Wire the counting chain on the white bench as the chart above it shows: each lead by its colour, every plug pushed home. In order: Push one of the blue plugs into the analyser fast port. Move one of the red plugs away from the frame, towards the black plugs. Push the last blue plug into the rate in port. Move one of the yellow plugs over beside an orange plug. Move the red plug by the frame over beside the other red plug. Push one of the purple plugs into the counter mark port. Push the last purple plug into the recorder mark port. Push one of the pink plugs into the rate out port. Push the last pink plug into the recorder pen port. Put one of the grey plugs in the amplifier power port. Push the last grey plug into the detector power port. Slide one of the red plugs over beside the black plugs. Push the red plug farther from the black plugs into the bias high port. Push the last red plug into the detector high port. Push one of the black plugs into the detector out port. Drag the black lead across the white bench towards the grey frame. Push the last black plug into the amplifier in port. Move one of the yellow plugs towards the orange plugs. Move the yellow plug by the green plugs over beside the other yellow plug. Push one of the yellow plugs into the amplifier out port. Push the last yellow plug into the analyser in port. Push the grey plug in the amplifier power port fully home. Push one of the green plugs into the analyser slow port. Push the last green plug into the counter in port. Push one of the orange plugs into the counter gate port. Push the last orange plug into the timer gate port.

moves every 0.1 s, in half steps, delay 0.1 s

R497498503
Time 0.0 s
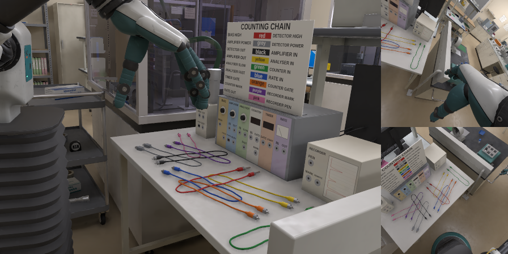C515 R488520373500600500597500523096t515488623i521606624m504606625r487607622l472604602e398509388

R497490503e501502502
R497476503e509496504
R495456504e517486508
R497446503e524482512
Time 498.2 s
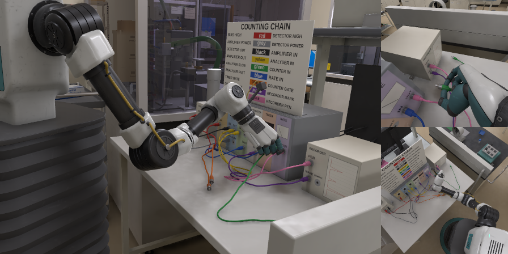C515 R567582496543581541548518414001t517535606i518559608m506545563r490543556l478542551e478566446

R439492613515498508500
R439492613514498511500
R441492613512500511500
R449500613512500511500
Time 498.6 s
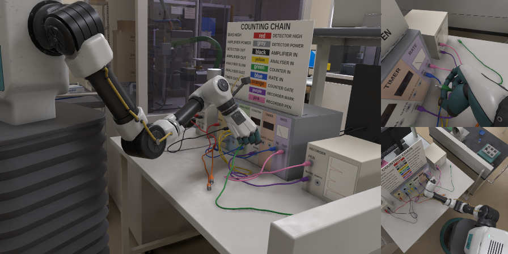C515 R555582520537579549547530417002t518535606i518559608m506545563r490543556l478542551e469567467

R459512616512498511500
R471524608509498510500
R484530594508498506500t501506497
R490530574507498504500t501507497i501493497
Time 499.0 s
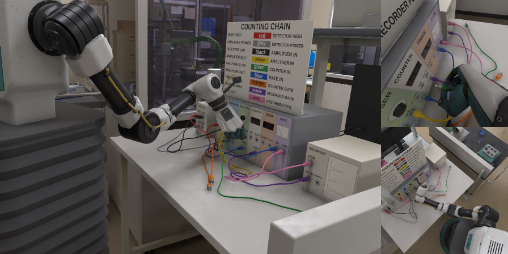C515 R547585543531578554545538419002t518535606i518559608m506545563r490543556l478542551e464561484

R493522548507500502500t501508496i501492496
R495514524505500503500t502509496i502491495
R498504509t501508496i501492496
Rt501505498i501495497
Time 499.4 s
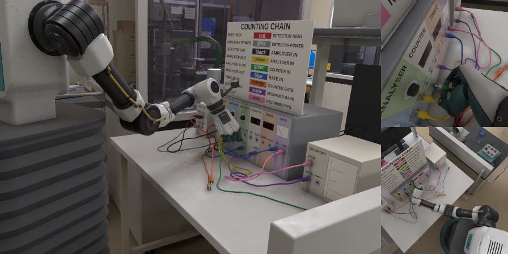C515 R547590552529577557544542421001t518536606i518559608m506545563r490543556l478542551e464557490

hold
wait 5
R498496499
hold
hold
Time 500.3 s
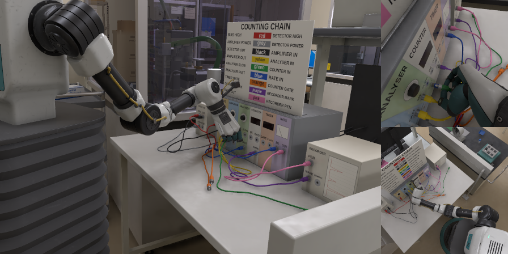C515 R547590552529577557544543421002t518535606i518559608m506545563r490543556l478542551e464557490

R506500507495504504500
R512504511494508508500
R517500514496508507500
R513500509i501495498
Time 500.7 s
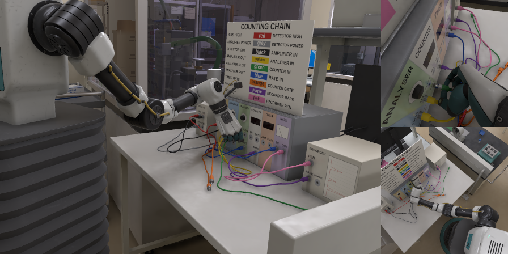C515 R549591554528579554540542418002t518535606i518559608m506545563r490543556l478542551e466553493

R510494507
R506496505
R503494503
R502496501
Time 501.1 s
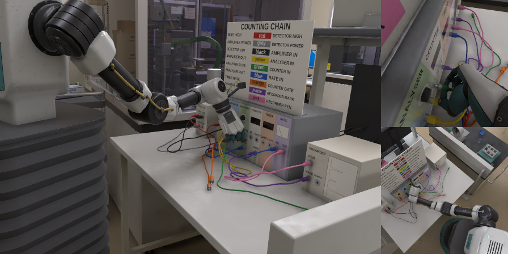C515 R551591555528580554539542418002t518535606i518559608m506545563r490543556l478542551e469550495

R505494503
R505490503
R503488503
R505488503t501506497i501493496
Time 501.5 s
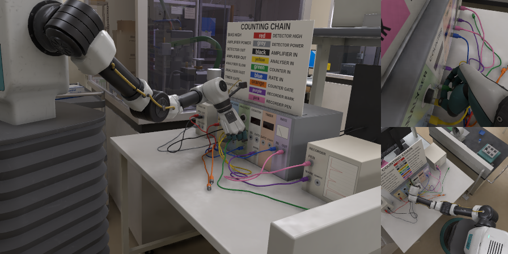C515 R552591556528580554539542418002t518536606i518559608m506545563r490543556l478542551e470548496

R502490501t501508497i501492496
Rt501509496i502491495
Rt502510495i502490494
Rt502511495i502488494
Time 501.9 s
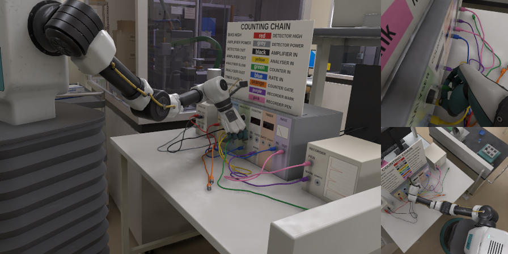C515 R553590556528580554539542418001t517536606i518559608m506545563r490543556l478542551e471548496

Rt502511494
R501494502t503517490i504483490
R504494505t503519488i504481488
R506494507t503520488i504481487
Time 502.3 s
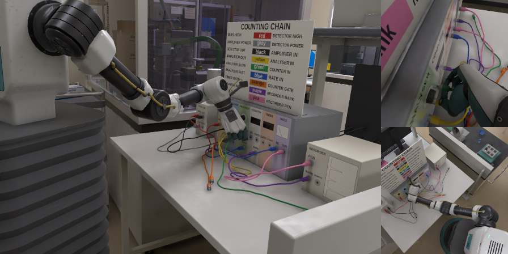C515 R553590556528580554539542418001t517536606i518559608m506545563r490543556l478542551e471548496

R508494506t504520488
R509494508
R509492510
R511492509
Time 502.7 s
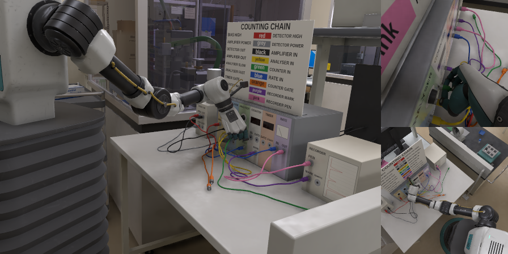C515 R553591556527580553538542418000t516537605i519559607m506545563r490543556l478542551e472546497

R512492511
R514492513
R512492513
R510490512
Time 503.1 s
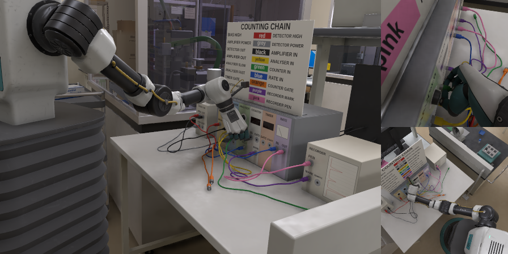C515 R554591557527580553538542418000t515537605i519559607m506545563r490543556l478542551e473544498

R509490510
hold
hold
R501494504
R495496497499500498500t505518489i504481488
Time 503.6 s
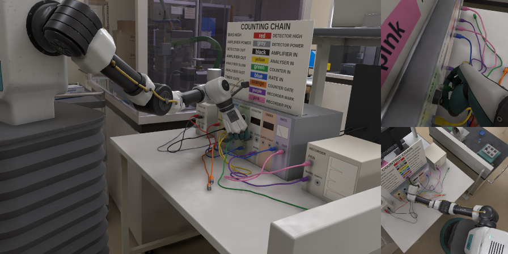C515 R554591557528580553538542418000t515537605i519559607m506545563r490543556l478542551e473544498

R495496497t504513493i503486492m500499503r500499502l500499501
R495496497498500501500t502501499i500498498m500499506r500498506l501498506
Rt501492501i499506500m500499510r500499506
Rt501491502i499507500m500500509r500498508l501498507
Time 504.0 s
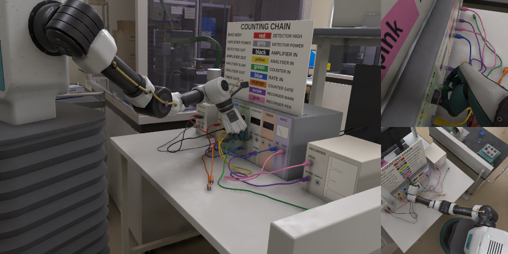C515 R554591557528580553538541417000t516536605i518559607m506544565r490542558l478541552e472545498

Rt501491503i499507501
Rt500496501i499503501
Rt500500499m500500502
Ri500499500
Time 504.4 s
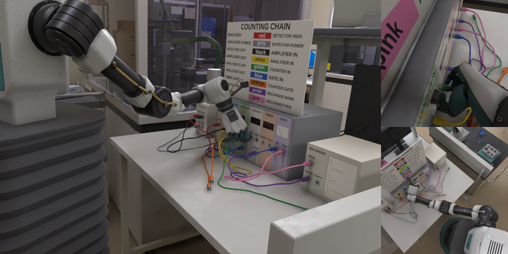C515 R554591557528580553538541417013t517527608i517567608m506544573r490540566l479539559e472545498

hold
hold
R495494497
R494492495m499501502
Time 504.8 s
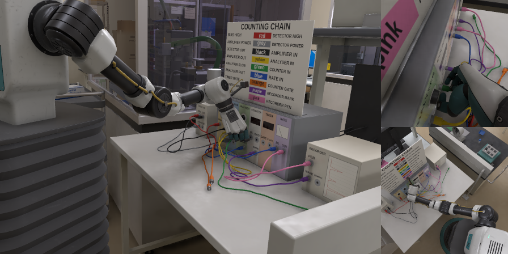C515 R554591557528580553538541417012t517528606i517566608m507543574r490540566l479539559e472545498

R488484489m499500501
R480474481t500499500i500501500m500500499
R472466467
R465464452499504498500t500497500i500502500
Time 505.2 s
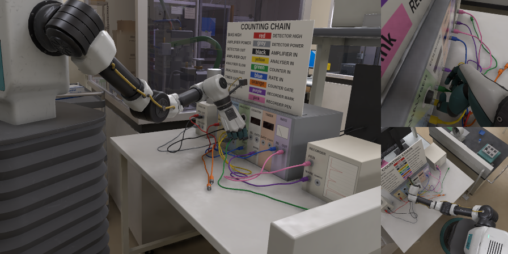C515 R551588554528580553538541417012t517528606i517567608m506543575r490540566l479539559e470549496

R468472432498508499500
R474480416495514497500
R485494398491522496500
R492504388486526496500
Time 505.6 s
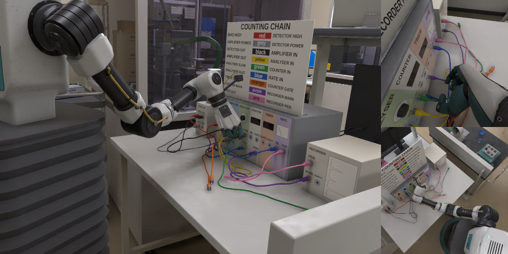C515 R546583539533581549533539414016t517525606i517568608m506544574r490540566l479539559e465558488

R498512380484528494500
R501518381482528495500
R501528383482526497500
R499536390482522497500
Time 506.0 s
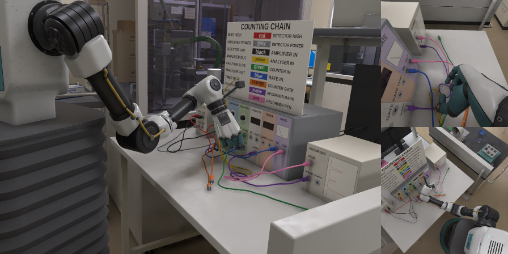C515 R546587515543584533517528406016t517525606i517568608m506544574r490540566l479539559e464566476

R498542401484518496500
R497540420486516496500
R498532442491512496500
R498520463493508498500
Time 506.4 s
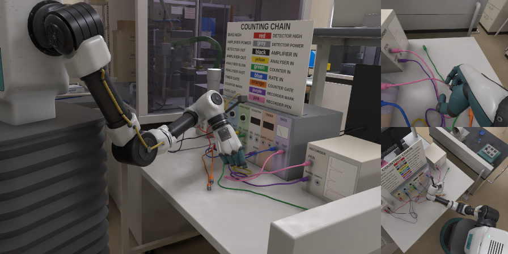C515 R546595495549585519505518402016t517525606i517568608m506544574r490540566l479539559e464571462

R497510482
hold
hold
hold
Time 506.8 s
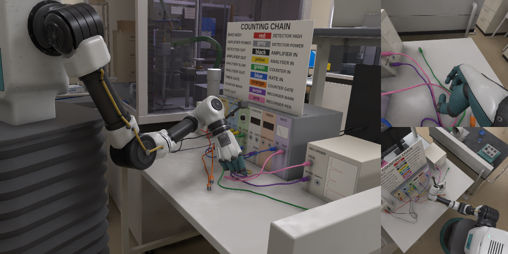C515 R546598492549586516503516401016t517525606i517568608m506544574r490540566l479539559e464572459

hold
B501500501
R498496499 B507497506
B516492514
B523488520
B524488520
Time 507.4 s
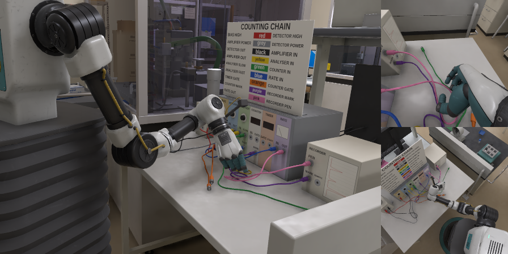C515 R548597496549585517505517402016t517525606i517568608m506544574r490540566l479539559e467572462

B516492513
hold
hold
hold
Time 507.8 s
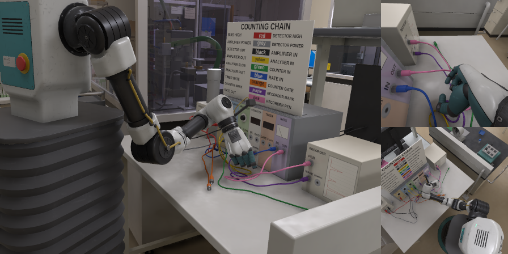C515 R556599507548586518509516402016t517525606i517568608m506544574r490540566l479539559e474572468

hold
hold
hold
hold
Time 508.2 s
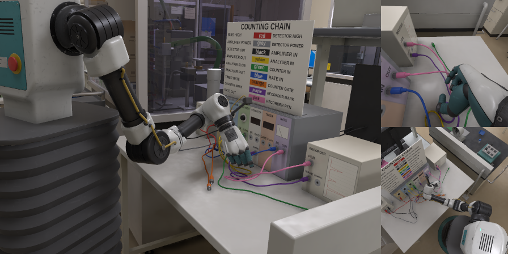C515 R554598505548585519509516402016t517525606i517568608m506544574r490540566l479539559e473572468

hold
R496494499
hold
hold
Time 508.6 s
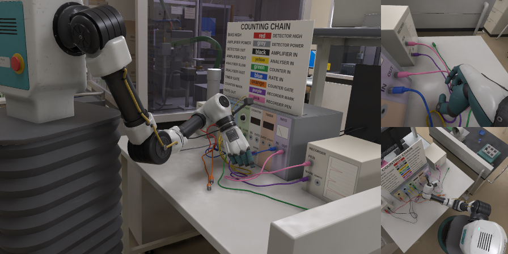C515 R554598506548586519509516402016t517525606i517568608m506544574r490540566l479539559e473572468

R504490493499502498500
R511482482499504496500
R523470464498506492500
R532460451497508490500
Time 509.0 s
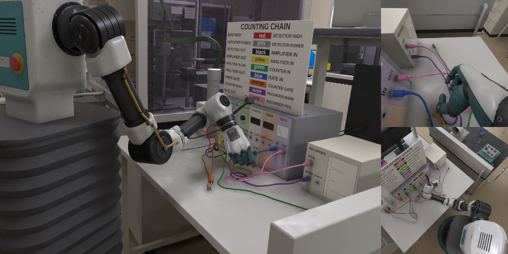C515 R555596504550585518508516402016t517525606i517568608m506544574r490540566l479539559e475571467

R539454434496512487500
R542456423494514485500
R546470416492516486500
R549488417489516491500
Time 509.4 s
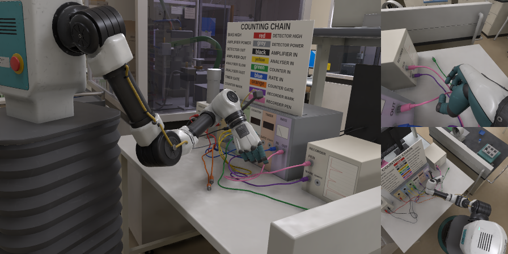C515 R564589492558581511502513401016t517525606i517568608m506544574r490540566l479539559e482570458

R551512418488518495500
R553530424490516501500
R555546426492516507500
R555552430493516510500
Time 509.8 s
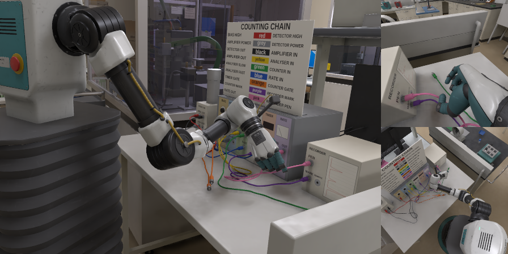C515 R575590474561579499491506401016t517525606i517568608m506544574r490540566l479539559e490566448

R549550438495516512500
R541544447497512511500
R528530459498508509500
R515518473500506506500
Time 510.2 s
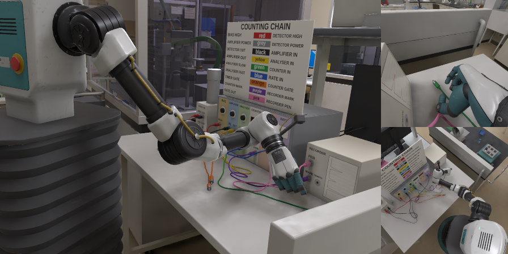C515 R585601461554583490480501402016t517525606i517568608m506544574r490540566l479539559e496561448

R504504486
hold
hold
hold
